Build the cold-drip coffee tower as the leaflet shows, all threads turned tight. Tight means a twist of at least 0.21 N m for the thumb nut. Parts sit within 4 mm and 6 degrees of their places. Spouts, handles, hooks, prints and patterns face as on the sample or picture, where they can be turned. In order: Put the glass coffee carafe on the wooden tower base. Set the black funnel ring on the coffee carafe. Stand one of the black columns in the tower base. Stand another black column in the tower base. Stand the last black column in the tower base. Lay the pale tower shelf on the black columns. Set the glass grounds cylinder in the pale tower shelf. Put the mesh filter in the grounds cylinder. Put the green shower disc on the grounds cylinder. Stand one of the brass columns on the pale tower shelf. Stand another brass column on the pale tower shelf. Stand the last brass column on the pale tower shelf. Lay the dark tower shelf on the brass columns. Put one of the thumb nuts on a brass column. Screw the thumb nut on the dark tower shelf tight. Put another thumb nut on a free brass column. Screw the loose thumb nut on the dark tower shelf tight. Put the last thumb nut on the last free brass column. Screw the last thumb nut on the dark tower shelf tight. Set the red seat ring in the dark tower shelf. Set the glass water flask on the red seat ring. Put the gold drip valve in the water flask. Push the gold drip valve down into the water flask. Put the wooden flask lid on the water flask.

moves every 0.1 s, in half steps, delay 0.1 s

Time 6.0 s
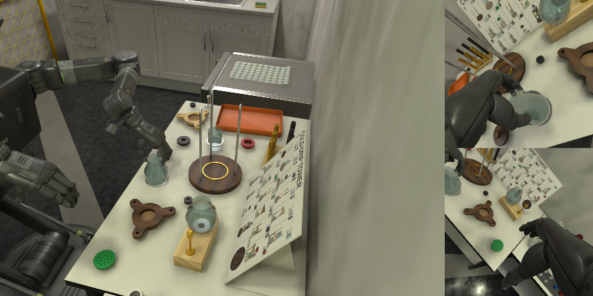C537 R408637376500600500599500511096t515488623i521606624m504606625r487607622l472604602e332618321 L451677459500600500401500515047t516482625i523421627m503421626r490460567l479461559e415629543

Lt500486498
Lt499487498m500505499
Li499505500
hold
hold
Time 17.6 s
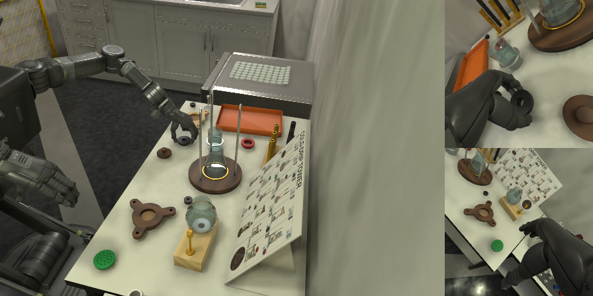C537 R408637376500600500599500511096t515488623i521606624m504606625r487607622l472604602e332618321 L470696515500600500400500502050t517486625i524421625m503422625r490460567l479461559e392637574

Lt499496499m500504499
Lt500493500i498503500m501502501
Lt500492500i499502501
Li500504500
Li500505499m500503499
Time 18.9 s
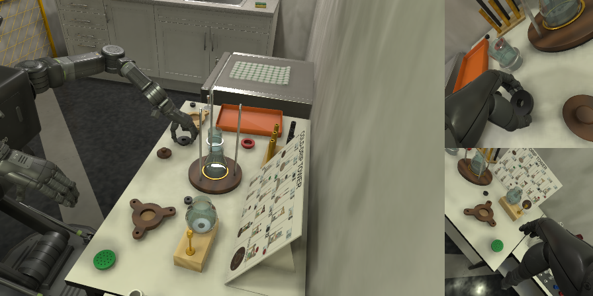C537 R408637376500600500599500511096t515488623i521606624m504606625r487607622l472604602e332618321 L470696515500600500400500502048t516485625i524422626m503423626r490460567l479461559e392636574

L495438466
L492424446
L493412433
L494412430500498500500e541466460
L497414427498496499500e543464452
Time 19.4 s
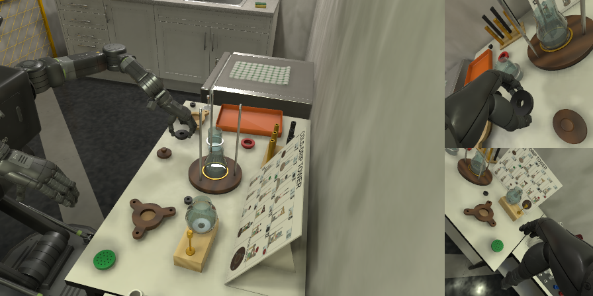C537 R408637376500600500599500511096t515488623i521606624m504606625r487607622l472604602e332618321 L469678503500600500400500502048t516485625i524422626m503423626r490460567l479461559e399630567

L504420427498492499500e544462444
L516426423498488499500
L530440419503486499500
L544466414504492500500
L556490412506502500500
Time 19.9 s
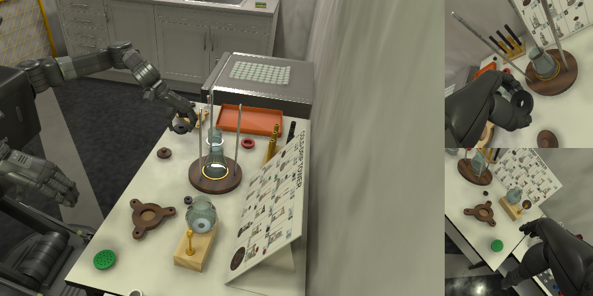C537 R408637376500600500599500511096t515488623i521606624m504606625r487607622l472604602e332618321 L474659483501600500400501493048t516485625i524422626m503423626r490460567l479461559e412622548

L567506418504508500500
L577514430503512497500e530502407
L589518456500512496500e521506420
L592514483497508497500
L576510502497506497500
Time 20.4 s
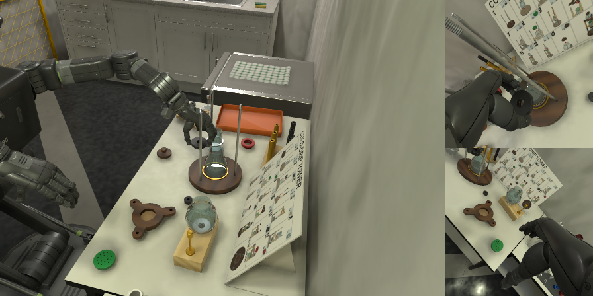C537 R408637376500600500599500511096t515488623i521606624m504606625r487607622l472604602e332618321 L494662465501600503400501501048t516485625i524422626m503423626r490460567l479461559e420623524

L553510513
L527504514
L509498510498500499500
hold
hold
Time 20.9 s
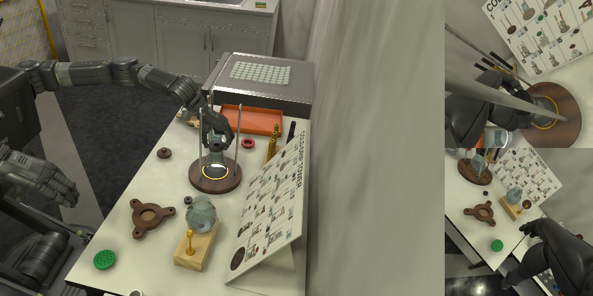C537 R408637376500600500599500511096t515488623i521606624m504606625r487607622l472604602e332618321 L504664466501600501400501503048t516485625i524422626m503423626r490460567l479461559e420624520

hold
hold
hold
L499498504
hold
L499498504
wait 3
L497498503501500498500
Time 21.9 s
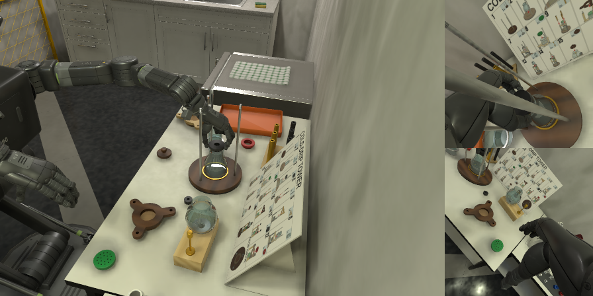C537 R408637376500600500599500511096t515488623i521606624m504606625r487607622l472604602e332618321 L504664467501600501400501503048t516485625i524422626m503423626r490460567l479461559e420624520

hold
L497500501503500499500
L497502501
L497506501
L497508503
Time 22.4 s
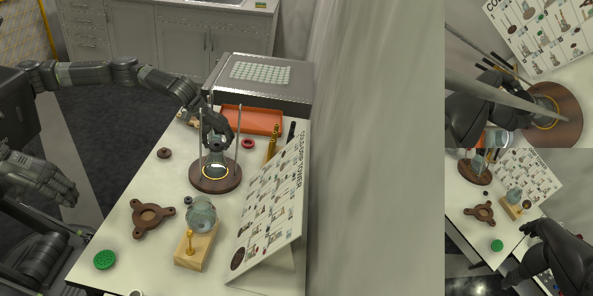C537 R408637376500600500599500511096t515488623i521606624m504606625r487607622l472604602e332618321 L504665467502600503400502503048t516485625i524422626m503423626r490460567l479461559e420625520

L499508504
L499506502
L499506502
L497506501
L497504503
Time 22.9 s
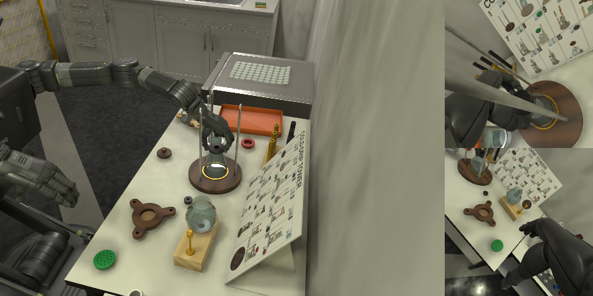C537 R408637376500600500599500511096t515488623i521606624m504606625r487607622l472604602e332618321 L504667466502600503400502503048t516485625i524422626m503423626r490460567l479461559e420626520

hold
L499500504
hold
L499498502
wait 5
Lt499503500i500497500m500497500
Lt498508499i500496500m500496500
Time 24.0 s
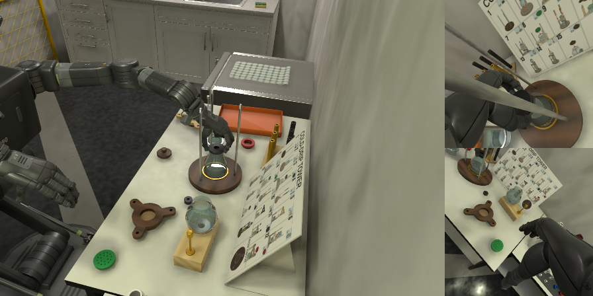C537 R408637376500600500599500511096t515488623i521606624m504606625r487607622l472604602e332618321 L504667467502600503400502503049t516486625i524422626m503422626r490460567l479461559e420626520

Li500496500m500496500
Lt499508499i499495500m500496500
Lt499504500i499495500m501496500
Lt500501500i499495500
Lt500499500i498496500m500497500
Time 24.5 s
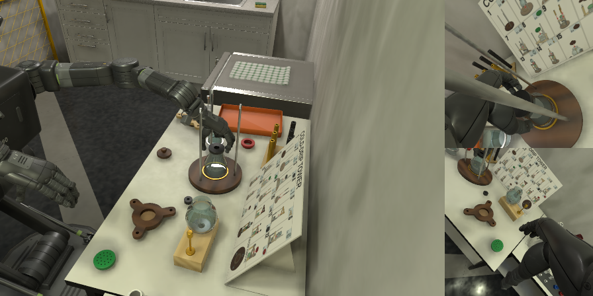C537 R408637376500600500599500511096t515488623i521606624m504606625r487607622l472604602e332618321 L504667467502600503400502503066t514495624i523414626m504416626r490460567l479461559e420626520

Lt500498500m500497500
Lm500497500
hold
hold
L497480503t501493501i503504500m502506500
L497458501t501488501i503510500m502512500
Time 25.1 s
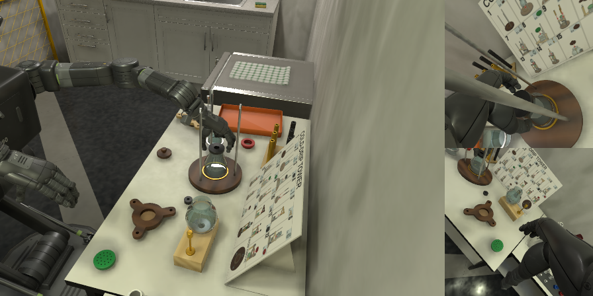C537 R408637376500600500599500511096t515488623i521606624m504606625r487607622l472604602e332618321 L504666467502600503400502503064t514492624i522413626m504413626r490460567l479461559e420626521

L496428500497500501500t501488500i502510500m502512500
L494408498497502501500t500491500i500511500m501505500
L489394494496508500500t500498500i500505500m500505500
L483390489493512502500t500501500i500502500m500501500
L472390490489514502500t500497499i500502499m500505499r500500499e488450504
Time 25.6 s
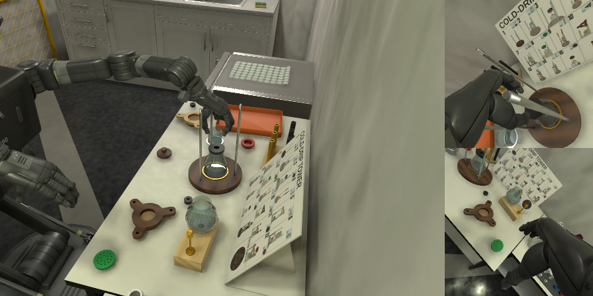C537 R408637376500600500599500511096t515488623i521606624m504606625r487607622l472604602e332618321 L502643465501600499400501507041t515481625i524425626m506426626r490460567l479461559e419615518

L462396492485518501500t500498500i500502500m500502500
L450414509485518501500t500497500i500502500m500502500
L440438529486516503500t500493499i500504500m500503499r500500498l500500498
L433470554488510504500t500500499i500501500m500499500r500500501l500500501
L428496574488504504500t500502500m500499500r500500501l500500501
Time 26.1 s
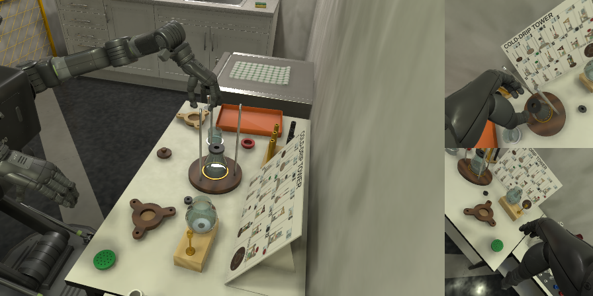C537 R408637376500600500599500511096t515488623i521606624m504606625r487607622l472604602e332617321 L489624468499599487402502521031t515475624i524429625m506430625r490460565l479461558e416610532

L428520584490500503500r500500501e465532617
L433534588492498504500i500499500e457532612
L441548589494496504500
L448558588494494504500
L459568583492494504500
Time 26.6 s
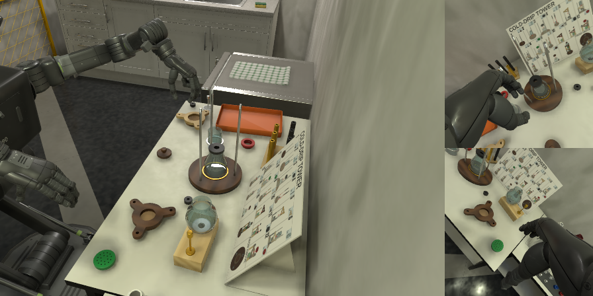C537 R408637376500600500599500511096t515488623i521606624m504606625r487607622l472604602e332618321 L473633490498598480402501518036t515479624i524428625m506428625r490460566l479461560e404620560

L464576580492496504500
L472580575490496503500
L479584573490496503500
L488588566490498503500
L498594563489500502500
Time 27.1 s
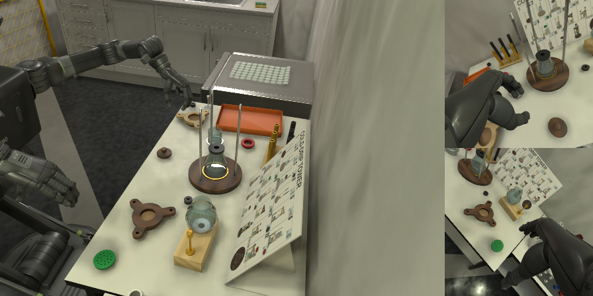C537 R408637376500600500599500511096t515488623i521606624m504606625r487607622l472604602e332618321 L466655509496596472401501515036t515479624i524428625m506428625r490460566l479461560e388631578

L508598554489502502500e455524530
L517600547489502502500e470520519
L525598537489502502500
L530596528489502502500
L526574516490502503500
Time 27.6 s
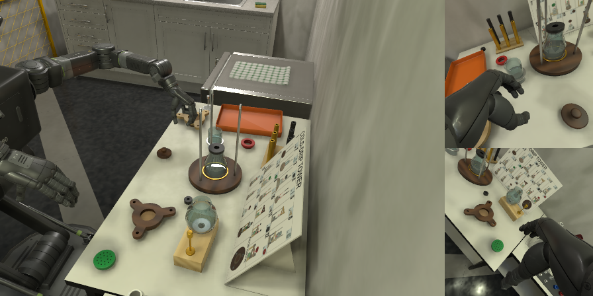C537 R408637376500600500599500511096t515488623i521606624m504606625r487607622l472604602e332618321 L471681520494592462401500517036t515479624i524428625m506428625r490460566l479461560e382638581

L518552509493502502500
L509522505
hold
hold
hold
hold
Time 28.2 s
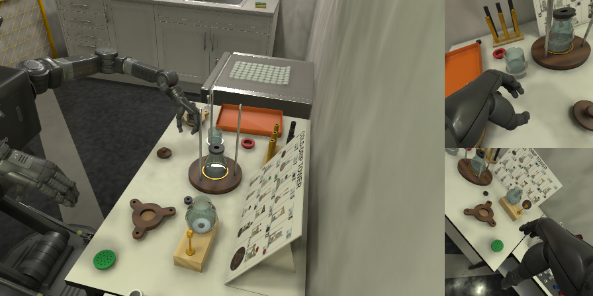C537 R408637376500600500599500511096t515488623i521606624m504606625r487607622l472604602e332618321 L474688521493591459402500518036t515479624i524428625m506428625r490460566l479461560e383641580

L499498497
L500496496
hold
hold
L498498499
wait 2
R498490499e502498501 L498490499e498498499
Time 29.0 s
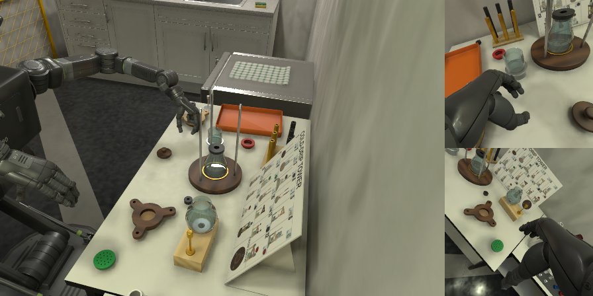C537 R408637376500600500599500511096t515488623i521606624m504606625r487607622l472604602e332618321 L474688521493591459402500518036t515479624i524428625m506428625r490460566l479461560e383641580

R496476500e504492500 L498476499e494494498
R496464500e506482502 L498460499e493486495
R496454500501500498500e508476503 L497452501501500498500e494480493
R496444499e509470503 L497444501e494476493
R498450499e507466505 L498448499e496474492
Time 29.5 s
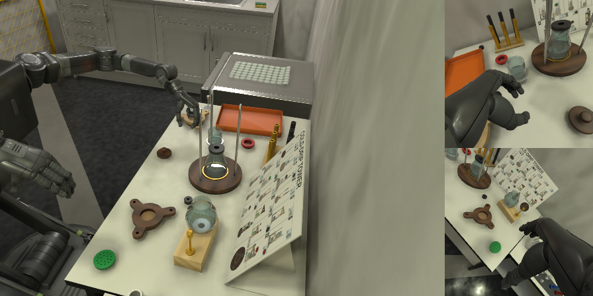C537 R408627376501600501599499511096t515488623i521606624m504606625r487607622l472604602e334613322 L474678521494591459402501518036t515479624i524428625m506428625r490460566l479461560e382637579

R500456500e505466504 L500456500e496472492
R500460500e503466503 L500460500e496472492
R500458500e503464503 L498458499e496470492
R498458499e503462503 L498458499e498468493
R498460499e501466503 L500460500e498470493
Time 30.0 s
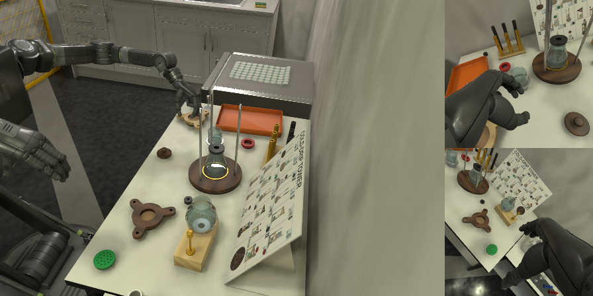C537 R408616377501600500599499511096t515488623i521606624m504606625r487607622l472604602e335603323 L473666521494591459402501518036t515479624i524428625m506428625r490460566l479461560e381629577

R498460499e503466503 L500460500e498470493
R500458500e505464504 L498456499e498470493
R500458500e505466504 L498458499e498470493
R500458500e508466503 L500458500e499472491
R500456500499500502500e508466503 L500456500499500502500e499470491
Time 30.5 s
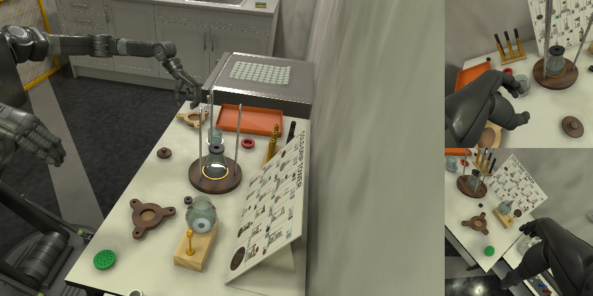C537 R408605377501600500599499511096t515488623i521606624m504606625r487607622l472604602e336595323 L474656521494591459402501518036t515479624i524428625m506428625r490460566l479461560e381621575

R498458499e508466503 L498458499e499472491
R498466499e504472501 L498466499e499476491
R500478500e502482501 L498478499e497488490
R498490499e504496501 Le498502493
hold
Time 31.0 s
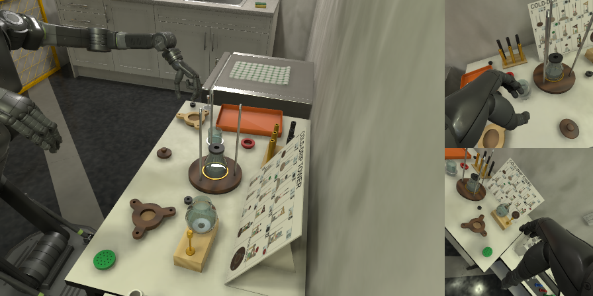C537 R408598376500600500599500511096t515488623i521606624m504606625r487607622l472604602e337589324 L474649521493591459402500518036t515479624i524428625m506428625r490460566l479461560e381617572

hold
hold
hold
hold
B501503497
B505509490
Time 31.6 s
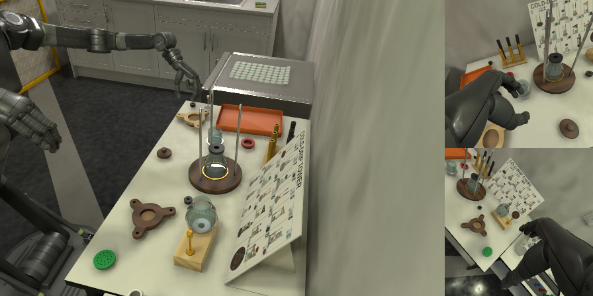C537 R408598376500600500599500511096t515488623i521606624m504606625r487607622l472604602e337589324 L474649521493591459402500518036t515479624i524428625m506428625r490460566l479461560e381617573

B510519480
B515528470
B520536461
R507498509 B524543453
B527549447
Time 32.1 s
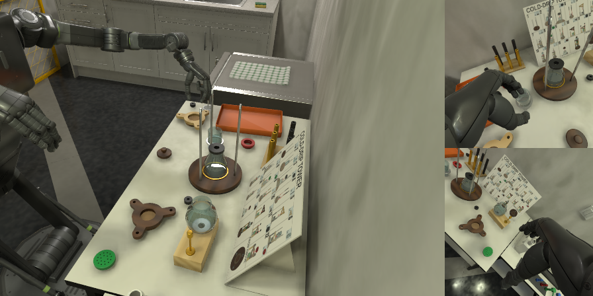C537 R408598380500600500600500500096t515488623i521606624m504606625r487607622l472604602e333589338 L489649516489591460404500528036t515479624i524428625m506428625r490460566l479461560e407617579

B530553442
B532556439
B533557437
B533557437
B532555439
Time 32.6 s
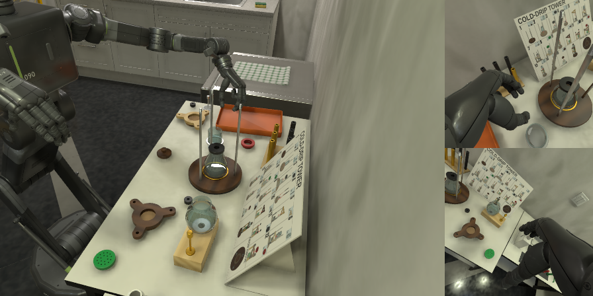C537 R412598388500600500597500477096t515488623i521606624m504606625r487607622l472604602e327589364 L521649502480591464413500549036t515479624i524428625m506428625r490460566l479461560e456617581

B530552442
B528548447
B524543453
B520537460
B515528469
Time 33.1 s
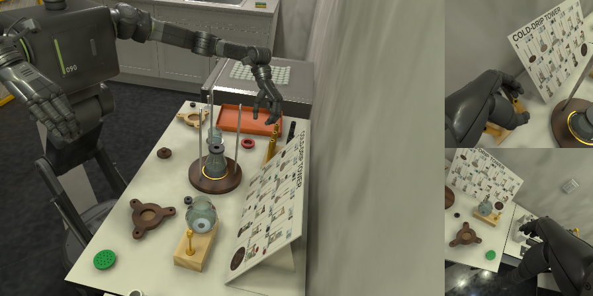C537 R417598393500600500591500458096t515488623i521606624m504606625r487607622l472604602e328589387 L547649483472591469425500566036t515479624i524428625m506428625r490460566l479461560e496617575

B510520479
B505510489
hold
hold
hold
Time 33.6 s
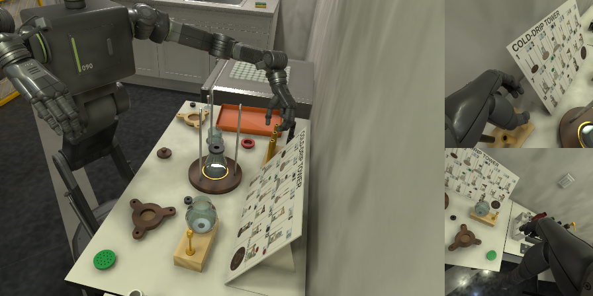C537 R417598395500600500588500453096t515488623i521606624m504606625r487607622l472604602e328589391 L552649477471591470429500570036t515479624i524428625m506428625r490460566l479461560e505617573

hold
hold
hold
hold
hold
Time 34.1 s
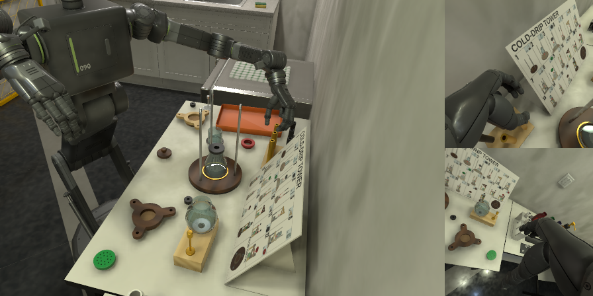C537 R418598395500600500588500453096t515488623i521606624m504606625r487607622l472604602e329589391 L553649478471591470428500570036t515479624i524428625m506428625r490460566l479461560e505617572

hold
L515504501497502501500
L535510504496502505500
L560516505493504508500
L575518504490504509500
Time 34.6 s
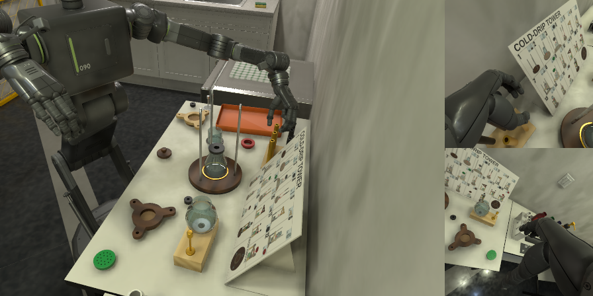C537 R417598395500600500588500453096t515488623i521606624m504606625r487607622l472604602e329589391 L557651478468590469429500571036t515479624i524428625m506428625r490460566l479461560e505618567

L563522504491504507500
L540520502494502504500
L518510502497502501500
hold
hold
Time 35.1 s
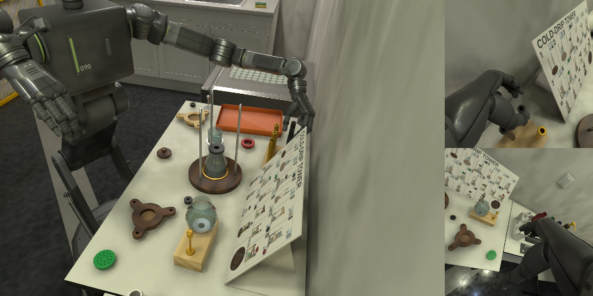C537 R417598395500600500588500453096t515488623i521606624m504606625r487607622l472604602e329589391 L569655478462586465432500573036t515479624i524428625m506428625r490460566l479461560e507618557

hold
hold
hold
L499510502
L499522502500498500500
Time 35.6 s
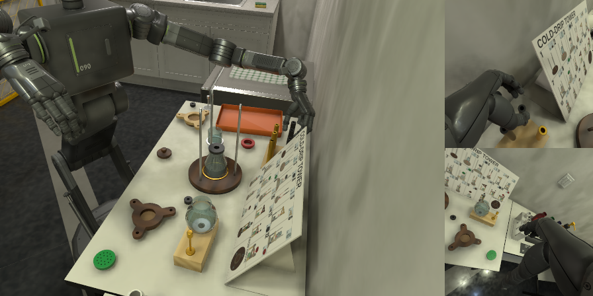C537 R417598395500600500588500453096t515488623i521606624m504606625r487607622l472604602e329589391 L569655478463586465432500573036t515479624i524428625m506428625r490460566l479461560e507619556

L499532502
L497536501
L497534501
L497524501
L499510502500500500500
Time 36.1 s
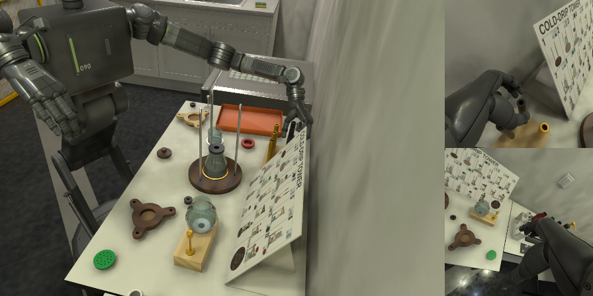C537 R417598395500600500588500453096t515488623i521606624m504606625r487607622l472604602e329589391 L569664478463586465431500573036t515479624i524428625m506428625r490460566l479461560e506622555

L497502501
hold
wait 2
Lt500492501i498504501m498504501
Lt501488499i499508498m498508497
Lt501487499i500509498m498508497
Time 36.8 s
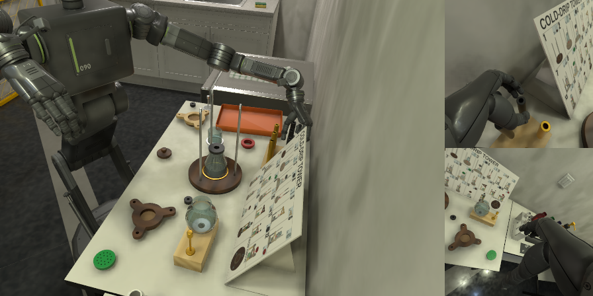C537 R417598395500600500588500453096t515488623i521606624m504606625r487607622l472604602e329589391 L569665478463586465431500573031t515475625i523430626m505430626r490460566l479461560e506622555

Lt502486498i500509498m500508497
Lt502488498i499508498m500508497
Lt502487497i499508497m500508496
Lt501484495i499508497m500508496
Lt500484495
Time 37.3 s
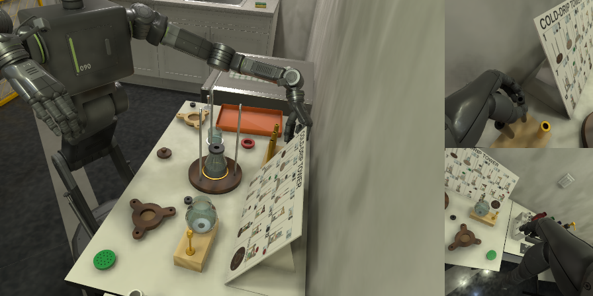C537 R417598395500600500588500453096t515488623i521606624m504606625r487607622l472604602e329589391 L569665479463586465431500573011t517465624i522439623m504439621r490460566l479461560e506622555

Lt499483494
hold
hold
L497480501m501508496
L497458501
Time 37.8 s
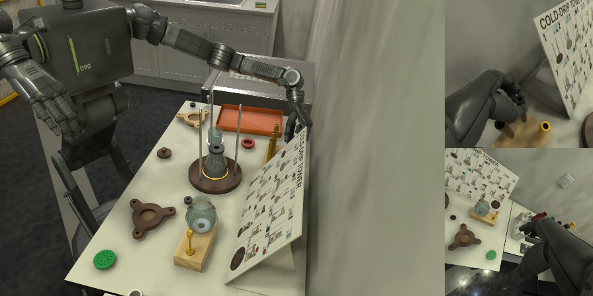C537 R417598395500600500588500453096t515488623i521606624m504606625r487607622l472604602e329589391 L569665479463586465431500573010t517464624i523439623m504439622r490460566l479461560e506622555

L496432500
L492416499
L484400496
L475392493500498500500e509462529
L465390491501496498500
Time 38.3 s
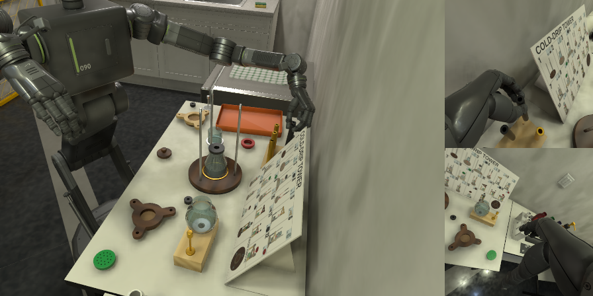C537 R417598395500600500588500453096t515488623i521606624m504606625r487607622l472604602e329589391 L567645478463586465431500572010t517464624i523439623m504439622r490460566l479461560e508615560

L457394489501496498500
L452394486501496498500
L448396485501498498500
L446396484501500496500
L444400484503502497500
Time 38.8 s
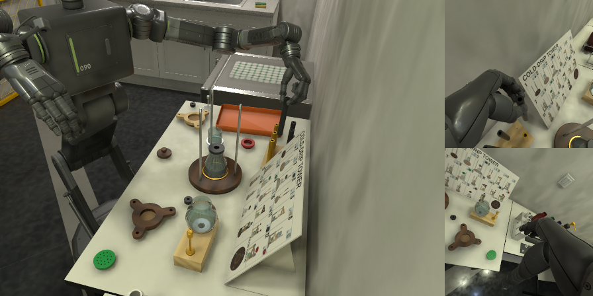C537 R417598395500600500588500453096t515488623i521606624m504606625r487607622l472604602e329589391 L556618474466587464429501570010t517464624i523439623m504438622r490460566l479461560e510606565

L442402483503506497500
L439404482503508497500
L428416480e506466483
L417430476e504470489
L409444475
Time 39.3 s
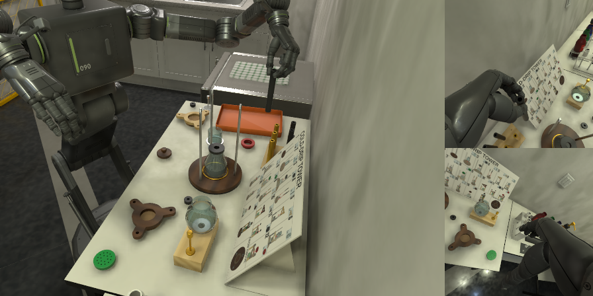C537 R417598395500600500588500453096t515488623i521606624m504606625r487607622l472604602e329589391 L540595469468589468431501572010t516464624i523439623m504438622r490460566l479461560e511597560

L407456474501500498500
L425474479
L448486485
L472494494
hold
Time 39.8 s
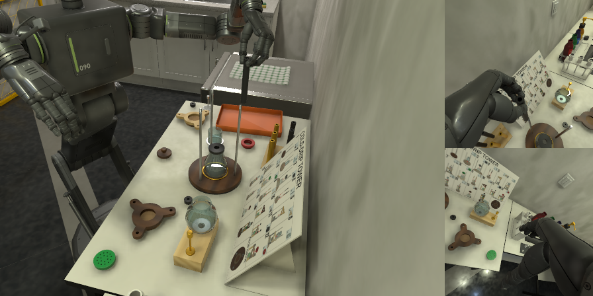C537 R417598394500600500588500453096t515488623i521606624m504606625r487607622l472604602e329589391 L521587463469589468431501572010t516464624i523439623m504438622r490460566l479461560e512595557

hold
hold
hold
hold
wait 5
L499500502502502501500
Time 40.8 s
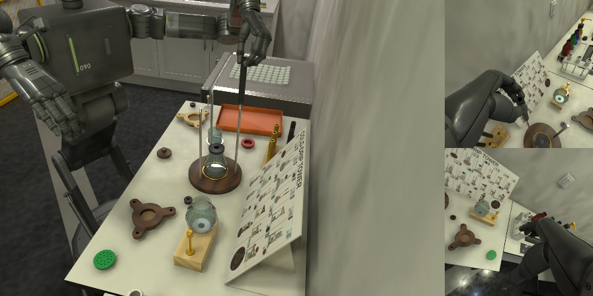C537 R417598395500600500588500453096t515488623i521606624m504606625r487607622l472604602e329589391 L521587463468589468431501572010t516464624i523439623m504438622r490460566l479461560e512595557

L499504502
L497506501500500500500
L497506503
L497506503
L499506504
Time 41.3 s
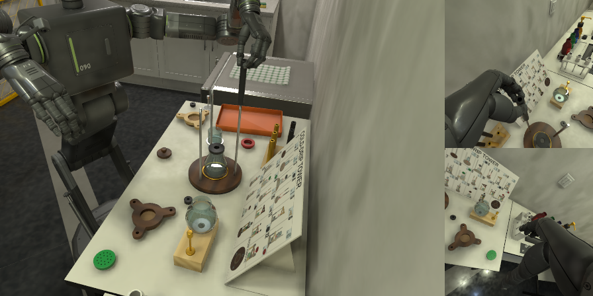C537 R417598395500600500588500453096t515488623i521606624m504606625r487607622l472604602e329589391 L521589463468589469431501573010t516464624i523439623m504438622r490460566l479461560e512596557

L499508502
L499508502
hold
hold
L497498501
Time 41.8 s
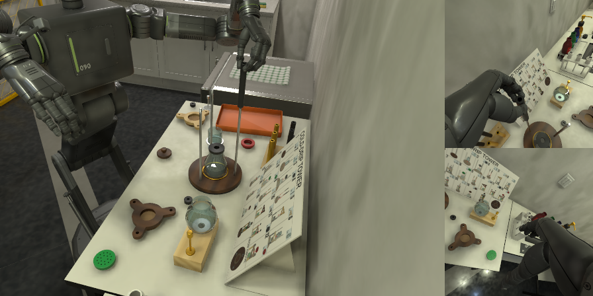C537 R417598395500600500588500453096t515488623i521606624m504606625r487607622l472604602e329589391 L521591463468589469431501573010t516464624i523439623m504438622r490460566l479461560e512597558

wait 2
L499512504
L499530504
L499554504
L499570502
L499582502
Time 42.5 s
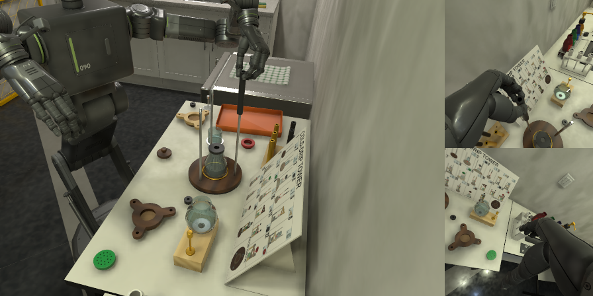C537 R417598395500600500588500453096t515488623i521606624m504606625r487607622l472604602e329589391 L521602463468589469431501573010t516464624i523439623m504438622r490460566l479461560e511602562

L497586501
L497588503
L499588504
L499586502
L499588502e488526521
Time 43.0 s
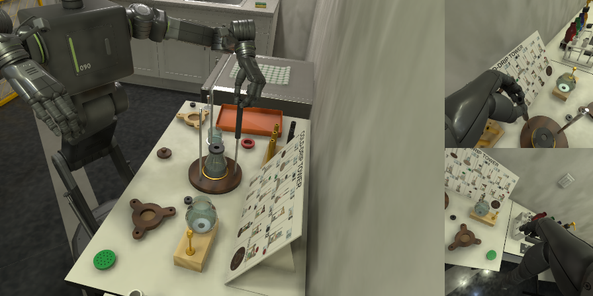C537 R417598395500600500588500453096t515488623i521606624m504606625r487607622l472604602e329589391 L521625463468589469431501573010t516464624i523439623m504438622r490460566l479461560e507612569

L497588501e488524521
L497584501
L497586501
L499586502
L499582502
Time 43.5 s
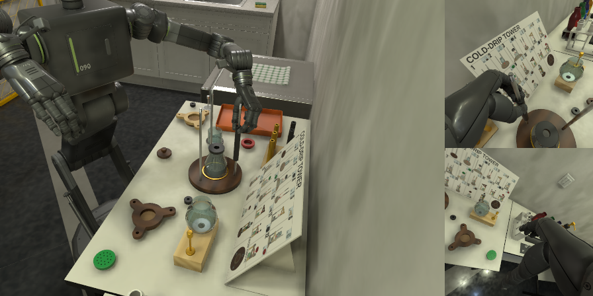C537 R417598395500600500588500453096t515488623i521606624m504606625r487607622l472604602e329589391 L521649463468589469431500573010t516464624i523439623m504438622r490460566l479461560e504619573

L499576502
L497558501
L497540501
L499518502
hold
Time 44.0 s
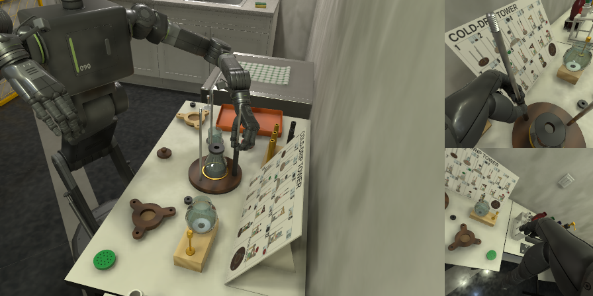C537 R417598395500600500588500453096t515488623i521606624m504606625r487607622l472604602e329589391 L521662463468589469431501573010t516464624i523439623m504438622r490460566l479461560e501624573

hold
hold
Lt498503499i500496499m500496499
Lt498507499i499496499
Lt498508499i498496499m501496499
Lt498511500i499496499m501496499
